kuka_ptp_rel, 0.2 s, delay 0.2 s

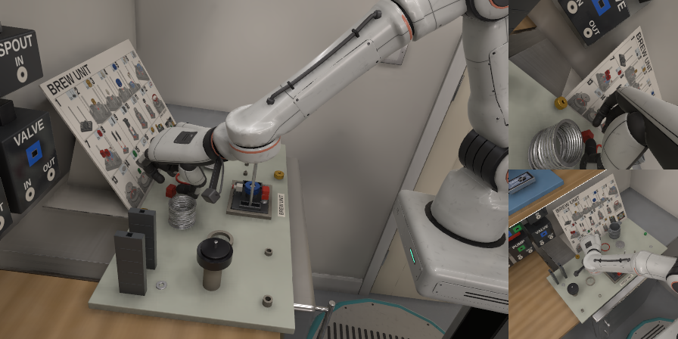R joints -20 28 106 -98 44 82, 728 84 888, 17 -39 -90, 96 -13 24, 15, tips 24 41 155, 25 92 157, 9 62 105, -14 57 93, -30 55 84. Torso joints 478. Base. Camera 497 716 1342, 7 -86 -51, -98 -15 12

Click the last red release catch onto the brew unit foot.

PTP_REL {A1 -0.59, A2 2.85, A3 -10.52, A4 10.02, A5 15.16, A6 -5.28}
GRIP(15.1)
